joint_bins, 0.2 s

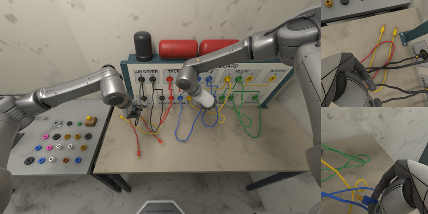R joints 99 43 -113 91 -91 91 25, 601 -250 220, 45 -23 -87, -64 -76 -13, 1, tips 18 38 122, 20 62 123, 7 49 68, -11 47 60. L joints 57 52 -53 118 -117 82 0, 555 80 240, 43 -71 -56, 1 -62 78, 7, tips 17 -34 123, 18 -68 124, 7 -47 80, -10 -43 72. Torso joints 825. Base. Head -1 47. Camera 137 0 703, 68 -1 -74, -1 -100 0

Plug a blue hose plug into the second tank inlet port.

131 131 129 123 117 118 96 0 128 128 128 128 128 128 128 128 128 128 128 128 128 128 128 128 128 128 128 17 128 128 128 128 128 128 128 128 128 128 128 128 129 128 128 128 128 128
